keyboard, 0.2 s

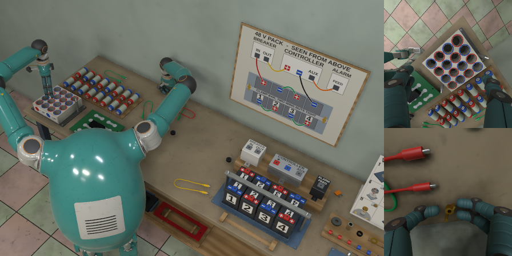R -44 1606 1756, 7 99 9, -78 0 62, 28, tips 0 -23 130, 12 22 131, -12 22 130. L -640 1421 1586, -1 100 0, -24 0 97, 126, tips 0 75 145, 12 -74 147, -12 -74 147. Base. Camera 1603, 4 73 68, 100 -5 0

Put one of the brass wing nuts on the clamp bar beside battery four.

R> f1 w2 e4 x6 thumb 0 1 0 index 0 -3 0 middle 0 -3 0
